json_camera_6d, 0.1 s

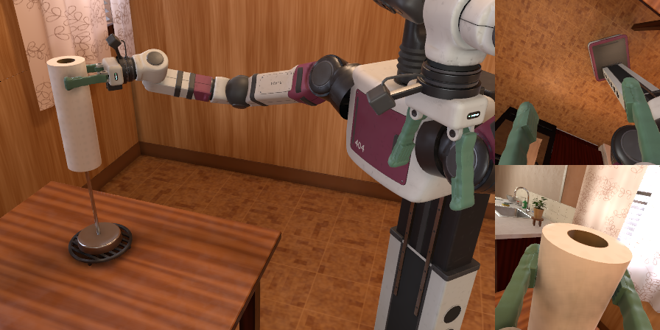R -428 -211 1173, -92 20 -35, -40 -45 80, 82. L 233 16 630, 1 87 49, -41 -45 79, 100. Camera 1652, -1 -87 -49
{"right": {"position": [-0.428, -0.211, 1.173], "rotation": [-0.001, -0.869, -0.495, -0.403, -0.453, 0.796], "gripper": 0.082}, "left": {"position": [0.233, 0.016, 0.630], "rotation": [-0.910, 0.209, -0.357, -0.414, -0.448, 0.792], "gripper": 0.100}}

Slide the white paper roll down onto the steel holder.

{"right": {"position": [-0.429, -0.173, 1.195], "rotation": [-0.007, -0.869, -0.495, -0.402, -0.451, 0.797], "gripper": 0.078}, "left": {"position": [0.232, 0.016, 0.630], "rotation": [-0.910, 0.210, -0.357, -0.414, -0.447, 0.793], "gripper": 0.100}}
